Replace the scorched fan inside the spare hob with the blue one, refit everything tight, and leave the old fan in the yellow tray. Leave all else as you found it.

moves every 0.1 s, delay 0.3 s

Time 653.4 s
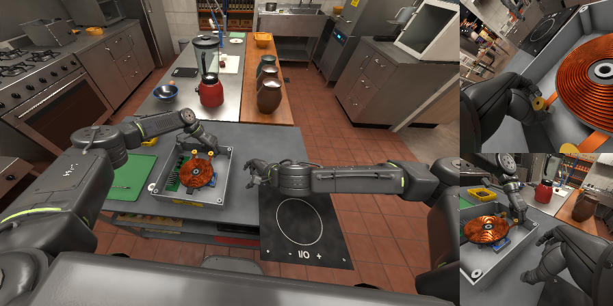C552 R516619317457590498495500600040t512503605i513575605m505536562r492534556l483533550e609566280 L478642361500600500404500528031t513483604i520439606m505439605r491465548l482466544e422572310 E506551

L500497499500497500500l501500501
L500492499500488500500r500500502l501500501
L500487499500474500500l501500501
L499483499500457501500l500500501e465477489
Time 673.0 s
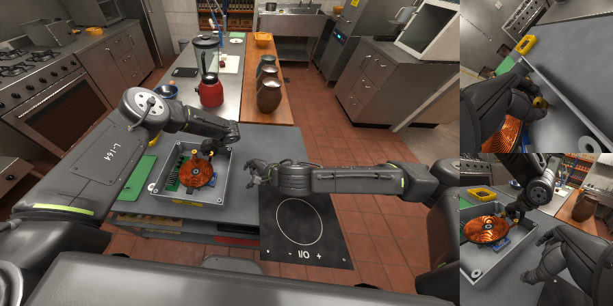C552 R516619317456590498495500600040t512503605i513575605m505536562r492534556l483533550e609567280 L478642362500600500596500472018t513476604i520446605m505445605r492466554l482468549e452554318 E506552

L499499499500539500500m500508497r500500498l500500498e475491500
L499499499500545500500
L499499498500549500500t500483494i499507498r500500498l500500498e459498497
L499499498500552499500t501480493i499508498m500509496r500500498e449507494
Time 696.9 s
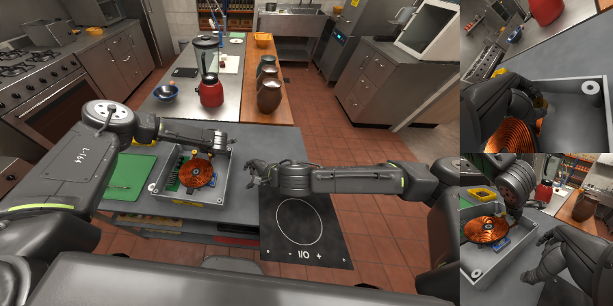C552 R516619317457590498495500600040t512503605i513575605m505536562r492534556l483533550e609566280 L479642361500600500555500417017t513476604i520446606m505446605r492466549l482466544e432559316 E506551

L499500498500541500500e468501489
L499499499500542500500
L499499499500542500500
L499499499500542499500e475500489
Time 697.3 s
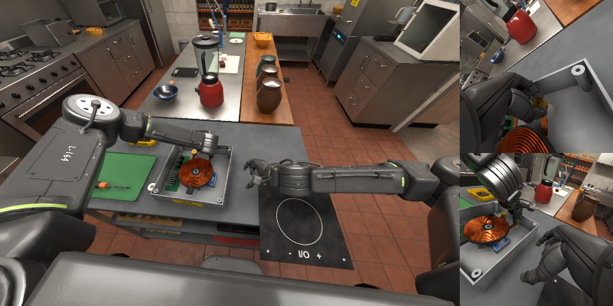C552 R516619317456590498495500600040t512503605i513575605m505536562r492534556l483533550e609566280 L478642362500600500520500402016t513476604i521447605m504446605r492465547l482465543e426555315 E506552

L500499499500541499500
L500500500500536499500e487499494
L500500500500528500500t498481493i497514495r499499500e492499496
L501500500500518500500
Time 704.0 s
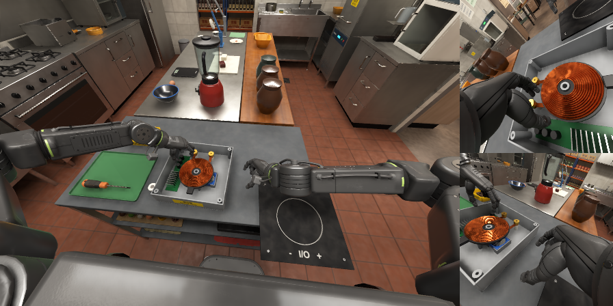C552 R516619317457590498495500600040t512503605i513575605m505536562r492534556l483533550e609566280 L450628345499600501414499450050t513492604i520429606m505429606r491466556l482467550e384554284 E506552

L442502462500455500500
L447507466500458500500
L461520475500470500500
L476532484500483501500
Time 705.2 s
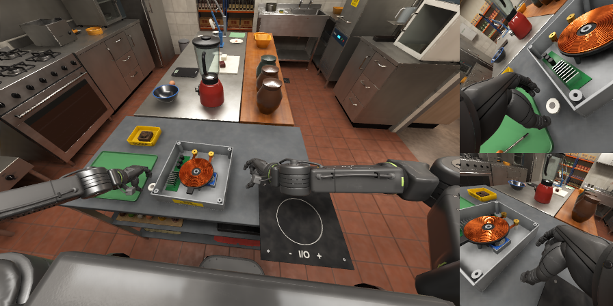C552 R516619318457590498495500600040t512503605i513575605m505536562r492534556l483533550e609566280 L416638322500600500485500401050t513492604i520429606m505429606r491466556l482467550e372555249 E506551

L501499501
hold
hold
hold
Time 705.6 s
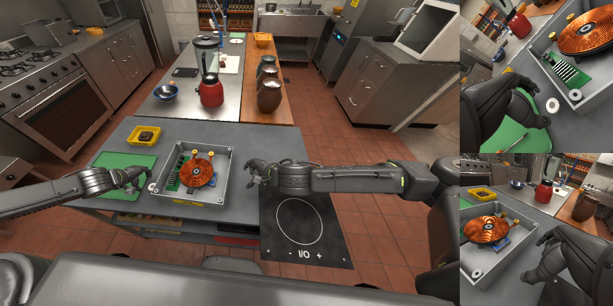C552 R516619318457590498495500600040t512503605i513575605m505536562r492534556l483533550e609566280 L416638323500600500485500401050t513492604i520429606m505429606r491466556l482467550e372555249 E506552

hold
L503512502
L506524503
L506530504
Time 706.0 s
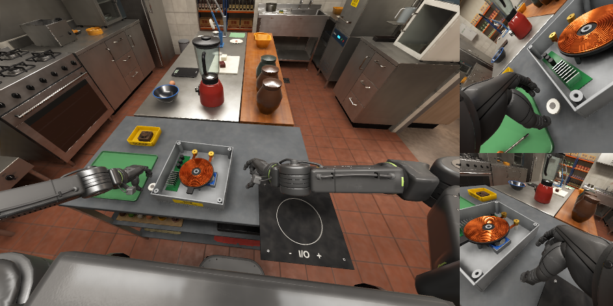C552 R516619318457590498495500600040t512503605i513575605m505536562r492534556l483533550e609566281 L416638323500600500485500401050t513492604i520429606m505429606r491466556l482467550e372555249 E506552

L505529502
L503525500
L502520499
L501513499
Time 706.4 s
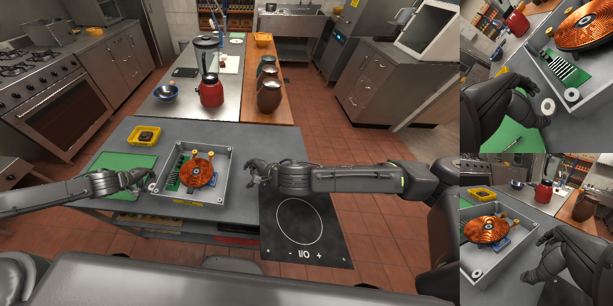C552 R516619318457590498495500600040t512503605i513575605m505536562r492534556l483533550e609566281 L417645324500600500485500401050t513492604i520429606m505429606r491466556l482467550e373556255 E506552

L501507499
hold
hold
hold
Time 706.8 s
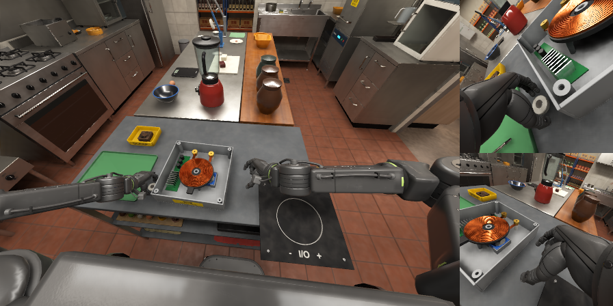C552 R516619318457590498495500600040t512503605i513575605m505536562r492534556l483533550e609566280 L418651324500600500485500401050t513492604i520429606m505429606r491466556l482467550e374558260 E506552

hold
hold
L501499498
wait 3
Lt500496500i500501500m500503500
Lt500490500i500507500m500509500
Lt500487500i500510500m500512500
Lt500488500i500511500m500513500
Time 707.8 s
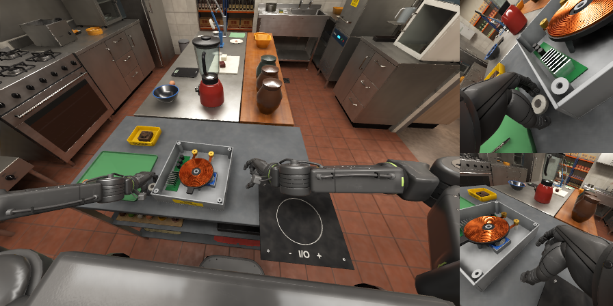C552 R516619318457590498495500600040t512503605i513575605m505536562r492534556l483533550e609566280 L418651324500600500484500401050t513492604i520429606m505429606r491466556l482467550e374558261 E506552

Lt500491500i500509500m500506500
Lt500503499i500507499m500500499
Lt500496499i500503499m500504498
Lt501488497i499505498m500508497r500500498l500500499
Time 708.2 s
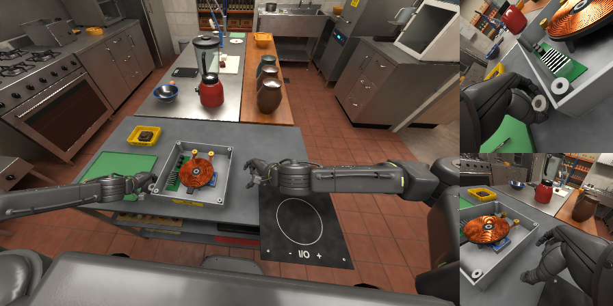C552 R516619318457590498495500600040t512503605i513575605m505536562r492534556l483533550e609566280 L418651324500600500484500401031t513482605i520439606m505439606r491466556l482467550e374558261 E506552

Lt501483497l500500498
Lr500500497l501500498
Li500505499l501500498
Lt501486497r500500498l501499498
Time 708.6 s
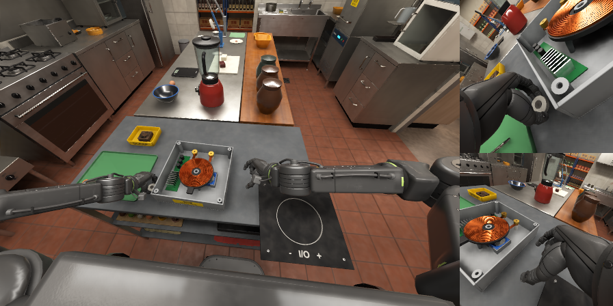C552 R516619318457590498495500600040t512503605i513575605m505536562r492534556l483533550e609566280 L418651324500600500485500401029t513483605i520442605m505440605r491466555l482467549e374558261 E506552

Lm499508498r500500498
Lr500500498l500500498
hold
L501496499r500500498l500500498
L501480499
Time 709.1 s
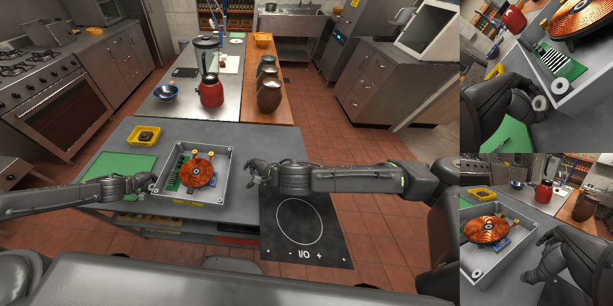C552 R516619318457590498495500600040t512503605i513575605m505536562r492534556l483533550e609566280 L418651324500600500484500401029t513482605i520441605m505440605r491466552l483467547e374558261 E506552

L501463499
L501449499r500499498l500499499
L503445498t501486497i499506499
L512450501500502500500t501484496i499507499m500509497l500499499
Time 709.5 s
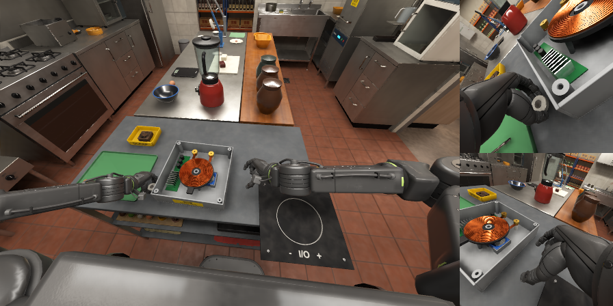C552 R516619318457590498495500600040t512503605i513575605m505536562r492534556l483533550e609566280 L418650324500600500484500401029t513482605i520441605m505440606r492466550l482467545e374558260 E506552

L525460504500505499500t501482495i499508498m500510496r500499499
L542474510500508499500t501481495m500511496l500499499
L556487514500510500500r500499499
L565495517500512500500r500499499
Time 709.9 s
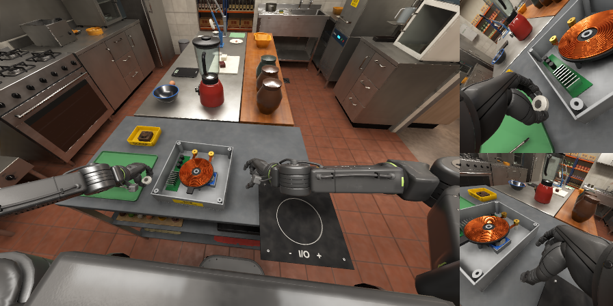C552 R516619318457590498495500600040t512503605i513575605m505536562r492534556l483533550e609566281 L419634325500600500484500401029t513482605i520441605m505440606r492465548l482466544e372555250 E506551

L569498518500512500500t500487497i499505499m500508498
L570499517500513500500
L570499516500513499500t500486497
L564502515501512499500t500484496i499506499m500509497
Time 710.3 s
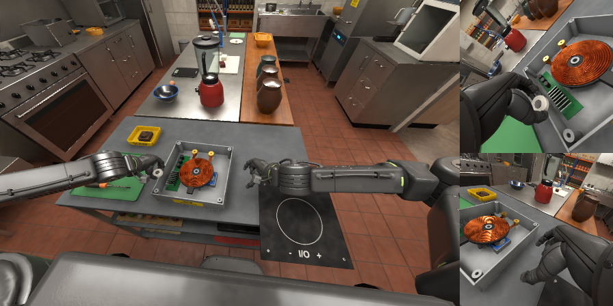C552 R516619318457590498495500600040t512503605i513575605m505536562r492534556l483533550e609566281 L434628329500600500475500403028t513482605i520442605m505440605r492464547l482465543e374555261 E506552

L554506513501510499500t501482495i499507498m500510496
L537513508t501481495i499508498m500511496
L521518504
L509516501
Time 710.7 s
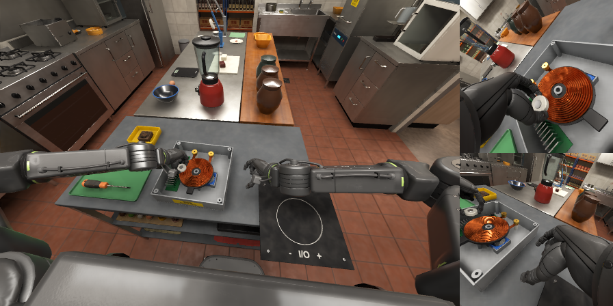C552 R516619317457590498495500600040t512503605i513575605m505536562r492534556l483533550e609566280 L455628334500600499461499408029t513482604i520441605m505440606r492464547l482465543e383558281 E506552

L503509499500501500500
hold
hold
L500500499
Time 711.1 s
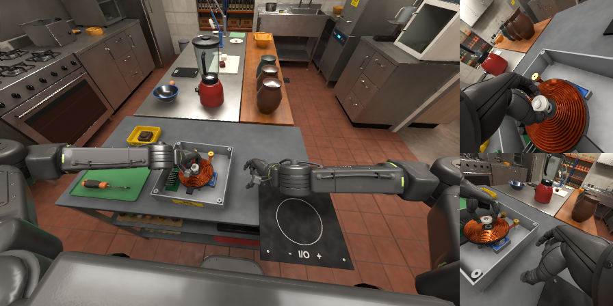C552 R516619317457590498495500600040t512503605i513575605m505536562r492534556l483533550e609566280 L465633336500600500456500410028t513482604i520442605m505440605r492464547l482465543e389561289 E506551

hold
hold
hold
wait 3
L500500499
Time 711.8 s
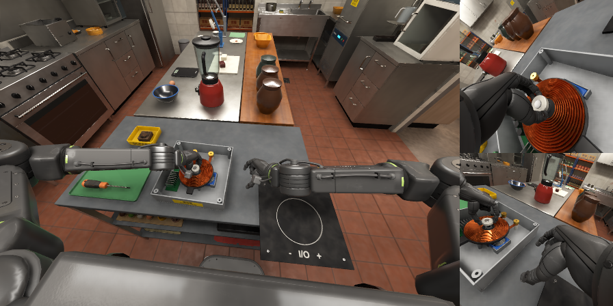C552 R516619317457590498495500600040t512503605i513575605m505536562r492534556l483533550e609566280 L465634337500600500456500410028t513482604i520442605m505440605r492464547l482465543e389562289 E506552

L500501499
L500502499
L501503499
L501504499
L501505499e503501503
L500506499e502499503
L500507499
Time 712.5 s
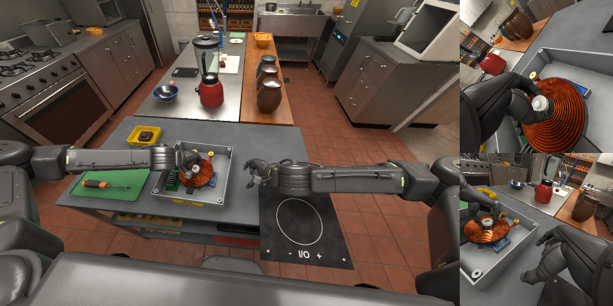C552 R516619317457590498495500600040t512503605i513575605m505536562r492534556l483533550e609566280 L465635337500600500456500410028t513482604i520442605m505440605r492464547l482465543e389562289 E506552

L500507499
L500506499
L500505499
hold
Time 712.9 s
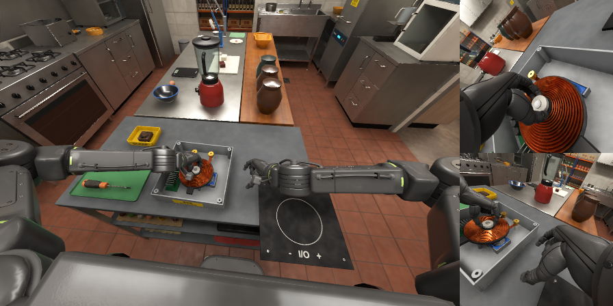C552 R516619317457590498495500600040t512503605i513575605m505536562r492534556l483533550e609566280 L465637337500600500456500410028t513482604i520442605m505440605r492464547l482465543e390562290 E506551

L500499499
hold
hold
hold
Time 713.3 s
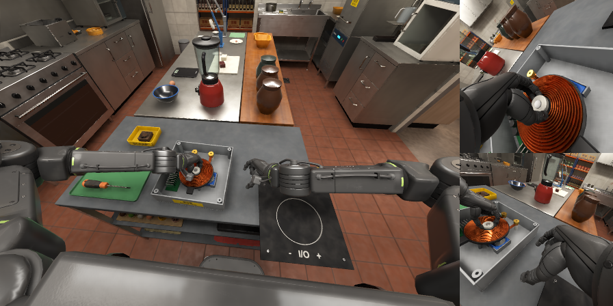C552 R516619317457590498495500600040t512503605i513575605m505536562r492534556l483533550e609566280 L465638337500600500456500410028t513482604i520442605m505440605r492464547l482465543e390563290 E506551

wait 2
Lt500484496i499506499m500509497
Lt500493499i499503500m500504499
Lt500501500i500499500m500499500
Lm500499500
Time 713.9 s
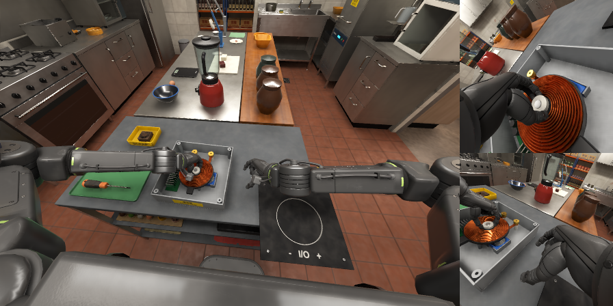C552 R516619317457590498495500600040t512503605i513575605m505536562r492534556l483533550e609566280 L465638337500600500456500410028t513482604i520442605m505440605r492464547l482465543e390563290 E506552

Lt500502500i500498500m500498500
Lt500502500i500498500m500498500
Lt500504500i500496500m500496500
Lm500496500
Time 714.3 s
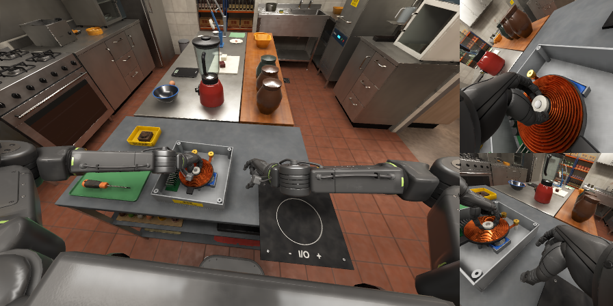C552 R516619317457590498495500600040t512503605i513575605m505536562r492534556l483533550e609566280 L465638337500600500456500410032t513484605i520440605m505439605r492464547l482465543e390563290 E506552

Lt500502500
Lm500499500
hold
hold
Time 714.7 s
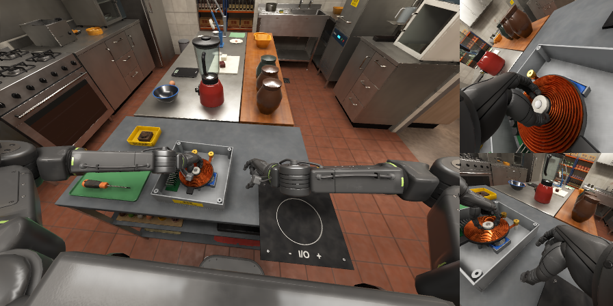C552 R516619317457590498495500600040t512503605i513575605m505536562r492534556l483533550e609566280 L465638337500600500456500410039t513487605i520436605m505435605r492464547l482465543e390563290 E506552

L500496499
L500493499
L500490499i500499500r500500501l500500501
L500489499r500503503l501503503
L500491499r500502505l500501503
Lt500499500r500501503l501502505
Lr500500502
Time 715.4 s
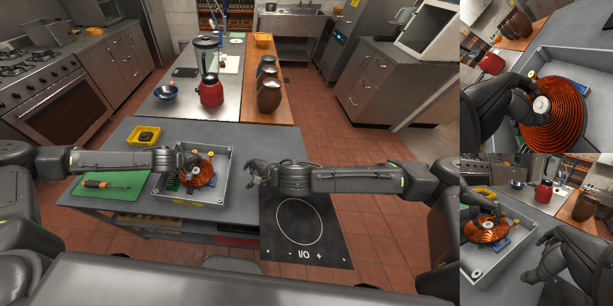C552 R516619317457590498495500600040t512503605i513575605m505536562r492534556l483533550e609566280 L465637337500600500456500410040t513488605i520436605m505434605r492464547l482465543e390562290 E506551

Lr500500502l500501503
hold
Lr500500502l500500501
Lt500497500i500503500m500503500r500500503l501500501
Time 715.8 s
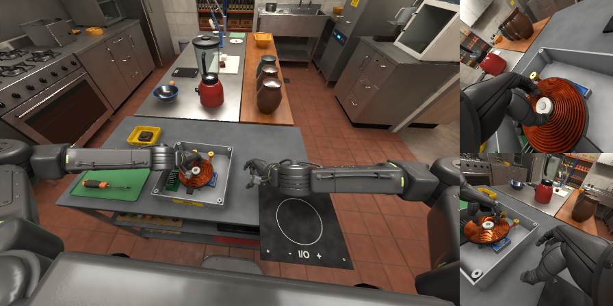C552 R516619317457590498495500600040t512503605i513575605m505536562r492534556l483533550e609566280 L465634337500600500456500410040t513487605i520435605m505434605r492466552l482467548e389561290 E506552

Lt500491500i500508500m500509500
Lt500488500i500512500m500512500
Lt500489500i500511500m500511500
Lt500495499i499503499m500502499
Lt500500499i500502500m500502500
Lt500500499i500501500m500501500
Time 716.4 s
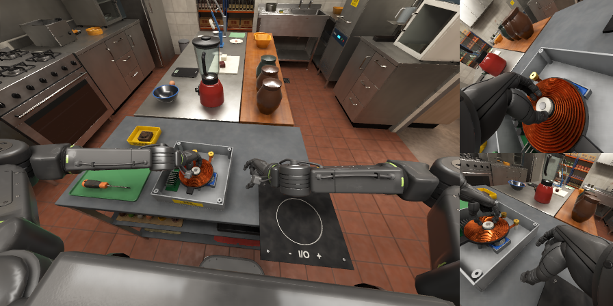C552 R516619317457590498495500600040t512503605i513575605m505536562r492534556l483533550e609566280 L465634337500600500456500410026t513480605i520442605m505442605r492466555l482468550e389561290 E506552

Lt500493498i500505499m500505499r500500499
Lt500500501i500502500m500502500r499500500
Lt500501501m500501500r499500500
Lt500496499i499503499m500503499r500500499l500499499
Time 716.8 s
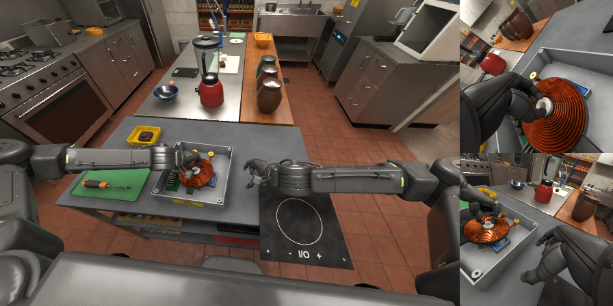C552 R516619317457590498495500600040t512503605i513575605m505536562r492534556l483533550e609566280 L465634337500600500456500410016t513475604i520447605m505446605r492466555l483468550e389561290 E506552

Lt500500501i499500500m500501500r501500500l500500501
Lt500493498i499503499m500503499r500500499l500499500
Lt500502501i501498501m500498501r500500501l500500501
hold
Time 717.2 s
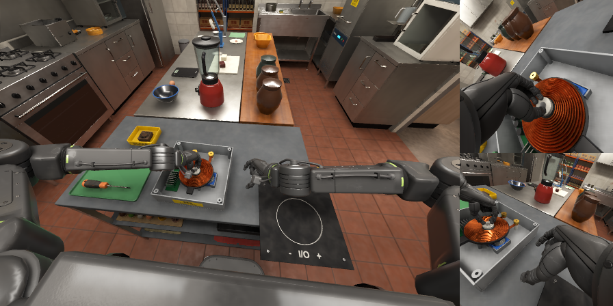C552 R516619317457590498495500600040t512503605i513575605m505536562r492534556l483533550e609566280 L465634337500600500456500410009t513472604i519451605m505450604r491466555l482467549e389561290 E506552

hold
L500501499
L500503499
L500505499
L500506499
L500506499
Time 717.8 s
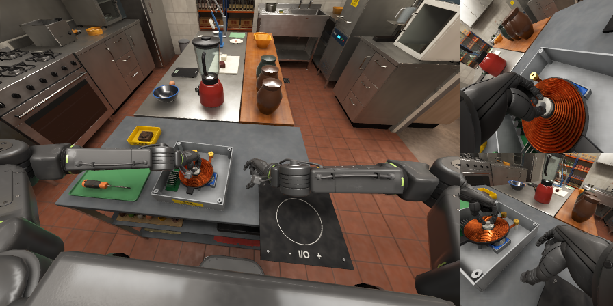C552 R516619317457590498495500600040t512503605i513575605m505536562r492534556l483533550e609566280 L465635337500600500456500410011t513473604i520449605m505449605r492466555l482467550e389561290 E506551

L500508499i500499500
L500510499
L500511499
Lt500499500
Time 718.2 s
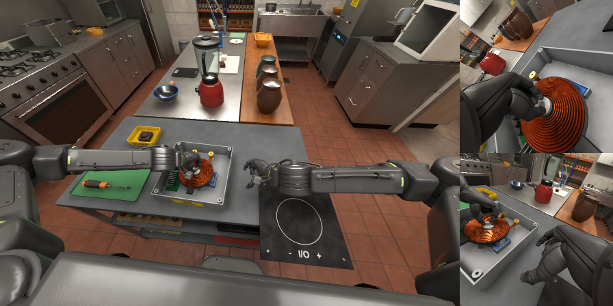C552 R516619318457590498495500600040t512503605i513575605m505536562r492534556l483533550e609566281 L465636337500600500456500410011t513473604i520449605m505449605r492466556l482467550e390562290 E506551

Li500498501
Lm501498501
Li500498501
hold
